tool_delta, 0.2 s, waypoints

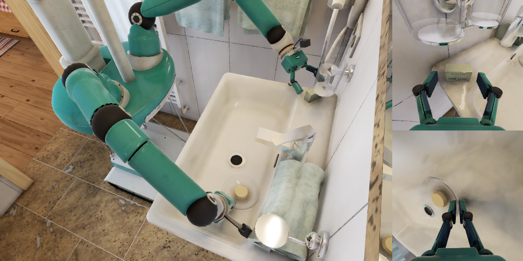R 8 768 292, 28 88 37, -60 47 -65, 6. L 321 660 659, 40 37 -84, -90 0 -43, 82. Camera 797, -10 79 60, 99 12 0

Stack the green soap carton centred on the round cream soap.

R500501501500500500494 L499500515500500500500
